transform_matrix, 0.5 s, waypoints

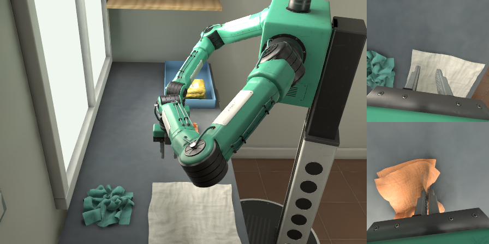R 472 -36 800, -4 -2 -100, 95 31 -4, 4. L 403 295 929, 0 0 -100, -95 -32 0, 34. Base. Camera 74 1309 1782, 22 -80 -55, -96 -29 3
right matrix: -0.313 0.949 -0.038 0.472 0.950 0.312 -0.016 -0.036 -0.004 -0.041 -0.999 0.800; gripper: 0.004
left matrix: 0.323 -0.946 -0.003 0.403 -0.946 -0.323 0.004 0.295 -0.005 0.002 -1.000 0.929; gripper: 0.034
base: 0.000 0.000 0.000

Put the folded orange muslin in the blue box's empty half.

right matrix: -0.312 0.943 0.113 0.423 0.950 0.309 0.040 -0.086 0.003 0.120 -0.993 0.938; gripper: 0.006
left matrix: 0.323 -0.946 -0.003 0.403 -0.946 -0.323 0.004 0.295 -0.005 0.001 -1.000 0.929
